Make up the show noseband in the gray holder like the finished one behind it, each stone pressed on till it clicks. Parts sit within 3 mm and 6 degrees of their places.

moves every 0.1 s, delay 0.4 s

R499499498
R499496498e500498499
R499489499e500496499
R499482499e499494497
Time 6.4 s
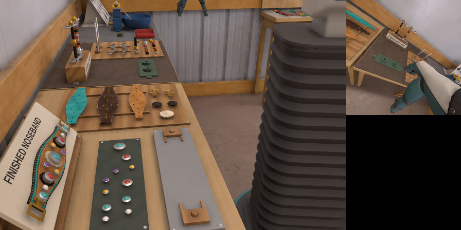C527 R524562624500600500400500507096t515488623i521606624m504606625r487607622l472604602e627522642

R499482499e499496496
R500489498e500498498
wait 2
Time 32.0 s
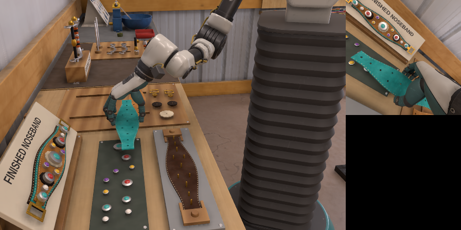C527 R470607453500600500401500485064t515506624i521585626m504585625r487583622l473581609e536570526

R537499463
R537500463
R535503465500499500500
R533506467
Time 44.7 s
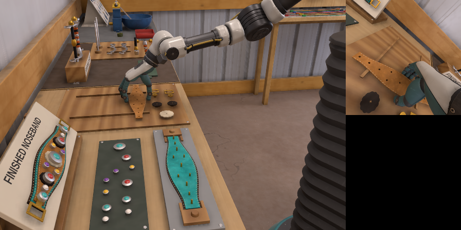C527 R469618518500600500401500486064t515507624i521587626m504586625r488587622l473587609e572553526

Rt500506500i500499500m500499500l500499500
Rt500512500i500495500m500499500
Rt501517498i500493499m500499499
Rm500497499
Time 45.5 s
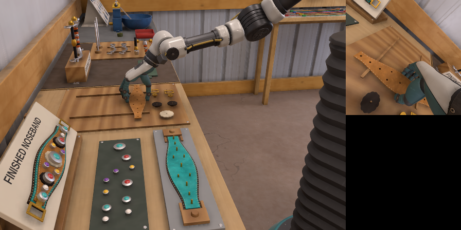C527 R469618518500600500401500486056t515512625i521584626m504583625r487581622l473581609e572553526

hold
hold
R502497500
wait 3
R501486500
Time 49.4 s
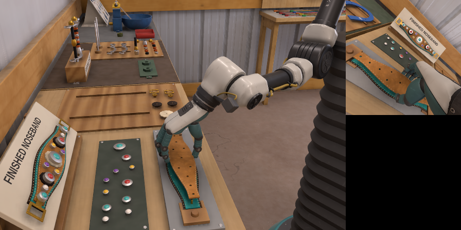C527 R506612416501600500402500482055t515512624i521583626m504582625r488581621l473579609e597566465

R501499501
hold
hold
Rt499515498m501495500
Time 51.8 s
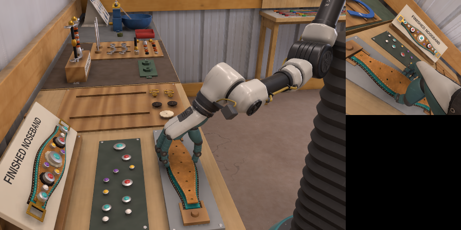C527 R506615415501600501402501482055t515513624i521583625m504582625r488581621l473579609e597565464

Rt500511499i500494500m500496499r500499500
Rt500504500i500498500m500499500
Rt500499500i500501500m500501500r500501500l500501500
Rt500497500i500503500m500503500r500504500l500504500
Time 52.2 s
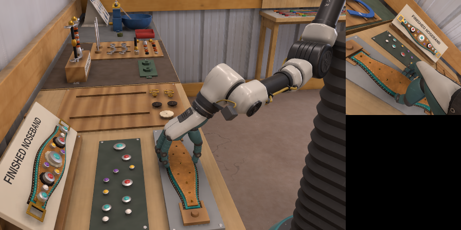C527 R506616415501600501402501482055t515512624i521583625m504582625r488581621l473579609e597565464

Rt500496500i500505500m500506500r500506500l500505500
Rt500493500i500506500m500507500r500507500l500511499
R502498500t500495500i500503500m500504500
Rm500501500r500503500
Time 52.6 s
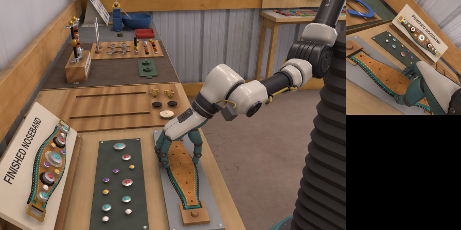C527 R506616415501600501402501482058t515510624i521584625m504583625r488581621l473579609e597565464

Ri500499500l500501500
Rt500501500
hold
hold
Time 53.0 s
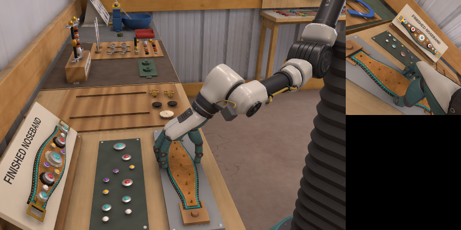C527 R506616415501600501402501482070t515504624i521590625m504589625r488589621l473591608e597565464

R501489500
R501479500
R501474500
R502478500
R502486499
R501493499
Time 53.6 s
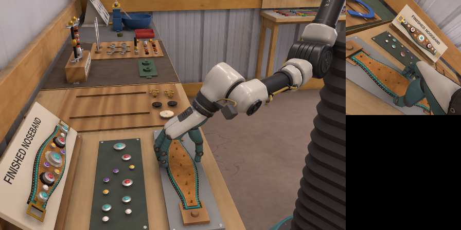C527 R506614416501600501402501482069t515505624i521589625m504589625r488589621l473591608e597565464

hold
hold
hold
Rt500499500i500501500m500499500
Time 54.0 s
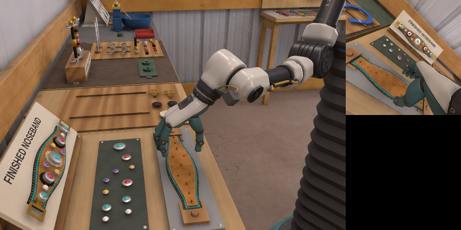C527 R507607415501600501402501482069t515505624i521589625m504589625r488589621l473591608e597565464

Rt500496501i499505501m500487496r500493499l500498501
Rt500490500i497511500m500466481r500475491l502481502
Rt500486499i495514499m501460463r501456470l506456491
Rt500487498i496511498m502469459r502461453l507449465
Rm502487472r502478456l504470451
Rr501495475l501492461
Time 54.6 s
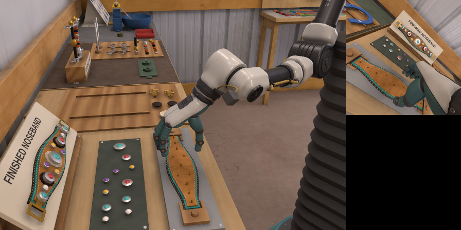C527 R506607415501600501402501482069t515504625i521591625m504586625r488588621l472591609e597565464

Rm500499494l499503485
Rm500500495r500500498l500501497
R500499508t500511502i499489502r500500498l500500498
R498499523500498501500
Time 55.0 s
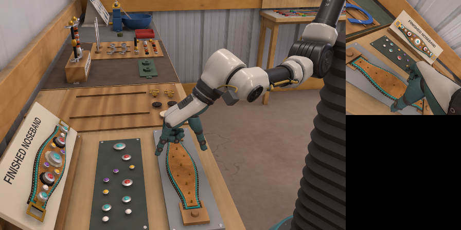C527 R506607415501600501402501482071t515488623i516606624m506543580r490541571l479537569e597565464

R496499540500497501500t500513501i500487501
R494499552500495501500t500509497i500489493
R493499559499495500500t500509493i500490490
R493500561499495501500t500510486i500495492
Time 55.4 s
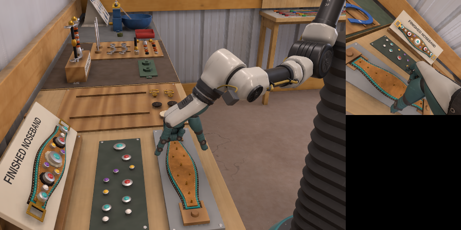C527 R506607417501600501402501482063t515493624i515599625m506543574r490541567l478539560e597566466

R493500560499495501500t500503494i500497492
R493500559500494501500t500503493
R493499560500494501500t500503498i500497498
R493500561500494501500t498502497i500499499
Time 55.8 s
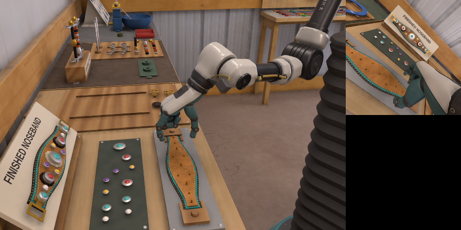C527 R503607438500600500403500476041t515507621i515584618m506543574r490541566l478539560e595572486

R493503560499495501500t500500498
R493508558499495501500t500499499
R494513551500496500500
R496514540500497500500
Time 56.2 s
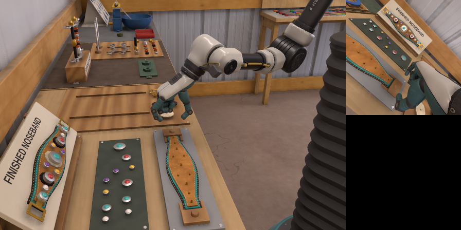C527 R500608459498600500405498469035t515512613i515582613m506543574r490541566l478539560e593572506

R497510525500498500500
R499504511
hold
hold
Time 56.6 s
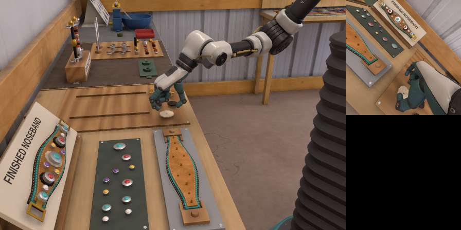C527 R497611482497600499407497463034t515512611i515581612m506543574r490541566l478539560e591565531

hold
hold
R500499499
R500499498
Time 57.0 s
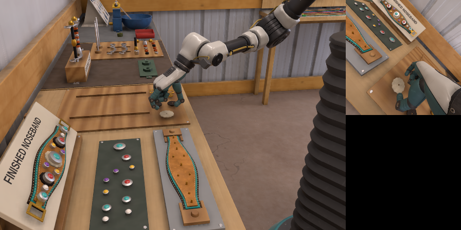C527 R496614488497600499408497461034t515512611i515581612m506543574r490541566l478539560e591562537

hold
R501499499
hold
hold
R500506499500499501500
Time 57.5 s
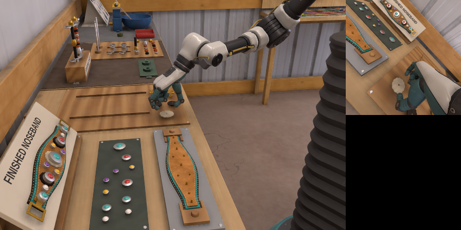C527 R496615488497600499408497461034t515512611i515581612m506543574r490541566l478539560e591562536

R500513499
R501516499500499500500
R501513499
R501508500
hold
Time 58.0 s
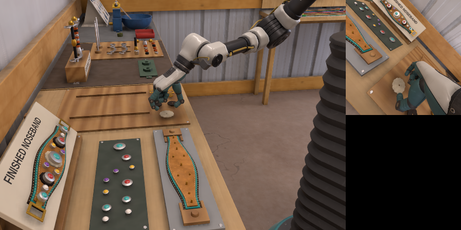C527 R496615488497600499408497461034t515512611i515581612m506543574r490541566l478539560e591562536

hold
Rt501505495i501495495
Rt501504499i500499500
Rt500503500i500497500m500500499r500500499l501500499
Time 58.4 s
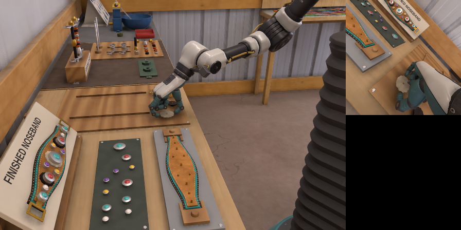C527 R496621488497600499408497460034t515512611i515581612m506543574r490541566l478539560e592564533

Rt500504499i500496498m500500497r500500497l501500497
Rt501502497i501497496m500500501r500500501l501500500
Rt501501497m500500501r500500501l500500501
Rt500498501i500502501
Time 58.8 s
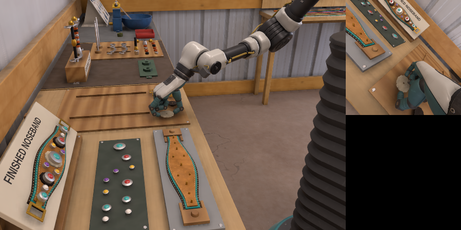C527 R496621488497600499408497460030t516516609i516578610m506543574r490541566l478539560e592564533

Rt499501502i500499501m500500498r500500498l500501499
Rt499502501i500498500m500500497r500500497l501500497
Rt501506497i501493497m500500497l501500497
Rm500500497r500500497l501500497
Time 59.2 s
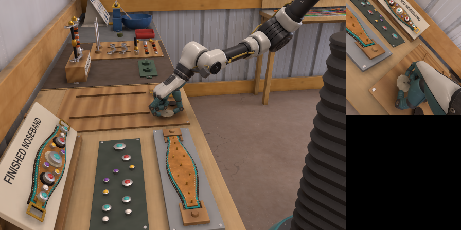C527 R496621488497600499408497460028t516517607i516576608m506543574r490540566l479539559e592564533

Rt501505498i501495499m500500497r500500497
Rm500500497l500500498
Rm500500497r500500497l500500498
Rm500500497l500500498
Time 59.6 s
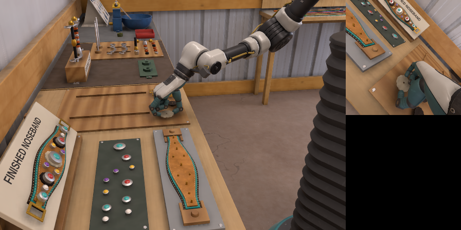C527 R496621488497600499408497460025t516519607i516574607m506543571r490540563l479539557e592564533

Rt500504499m500500497r500501497l500501498
R500494499
R500486499m500501498l500501498
R501480495
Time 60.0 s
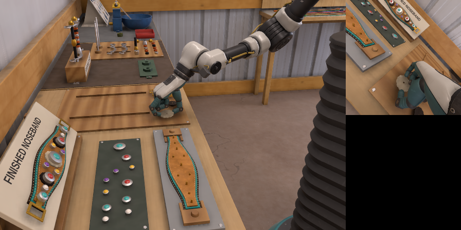C527 R496621488497600499408497460024t516519607i517574608m506543567r490540560l479539554e592564533

R503481488m500501498r500501499l500501499
R505487475
R506494460
R507497449i501495498r499501499
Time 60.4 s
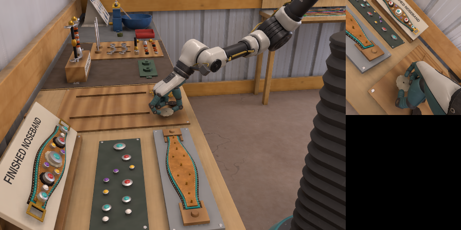C527 R496618488497600499408497460024t516520606i517574608m506544564r490541557l478541552e591564534

R508499445
R509499444
R509500444
R509500445
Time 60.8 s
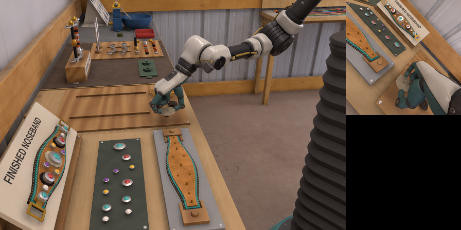C527 R498615477497600499408497460025t516520606i517574608m506545563r490542557l478541551e592566528

R508499445
R508499444
R509499444
R509499445
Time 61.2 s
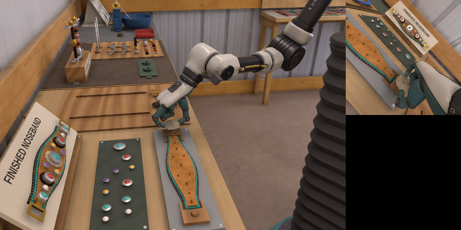C527 R501615452497600499408497460025t516520606i517574608m506545563r490542556l478541551e595573501

R509499445
R508499451
R507499462
R505498477
